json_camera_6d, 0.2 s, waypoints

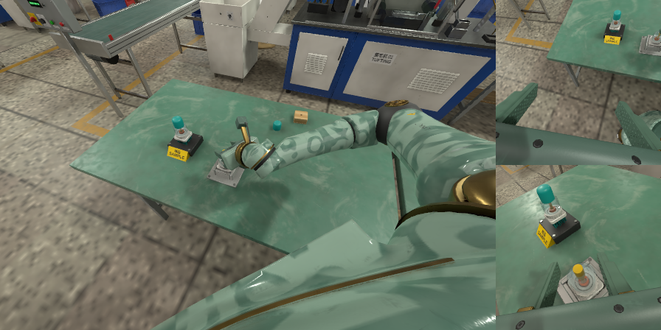R -71 -54 592, -52 -19 83, 77 -51 37, 53. L -440 69 141, -9 -11 99, 92 36 13, 110. Base. Head -26 54. Camera 583, 0 -59 -81
{"right": {"position": [-0.071, -0.054, 0.592], "rotation": [-0.355, -0.837, -0.416, 0.774, -0.513, 0.371], "gripper": 0.053}, "left": {"position": [-0.440, 0.069, 0.141], "rotation": [0.369, -0.927, -0.070, 0.925, 0.359, 0.128], "gripper": 0.110}, "base": [0.000, 0.000, 0.000], "head": [-0.445, 0.938]}

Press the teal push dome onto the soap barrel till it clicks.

{"right": {"position": [-0.043, -0.077, 0.592], "rotation": [-0.329, -0.854, -0.403, 0.811, -0.474, 0.342], "gripper": 0.057}, "left": {"position": [-0.440, 0.069, 0.141], "rotation": [0.369, -0.927, -0.070, 0.925, 0.359, 0.129], "gripper": 0.110}, "base": [0.000, 0.000, 0.000], "head": [-0.445, 0.938]}
